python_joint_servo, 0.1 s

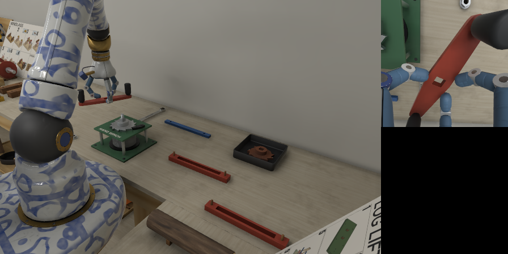R joints -28 30 25 96 -14 56 -20, 389 358 118, 1 3 -100, 21 98 3, 38, tips 0 -34 134, 20 14 132, -19 13 132. Torso joints 534. Base. Camera -86 -556 517, 63 63 -46, 71 -70 3
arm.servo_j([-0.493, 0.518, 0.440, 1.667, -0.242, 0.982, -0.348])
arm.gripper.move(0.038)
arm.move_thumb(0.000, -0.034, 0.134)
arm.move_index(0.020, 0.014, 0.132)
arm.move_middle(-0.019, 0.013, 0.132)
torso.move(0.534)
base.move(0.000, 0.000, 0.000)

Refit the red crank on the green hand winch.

arm.servo_j([-0.460, 0.399, 0.401, 1.755, -0.169, 0.980, -0.184])
arm.gripper.move(0.023)
arm.move_thumb(0.000, -0.017, 0.125)
arm.move_index(0.009, 0.002, 0.123)
arm.move_middle(-0.009, -0.001, 0.122)
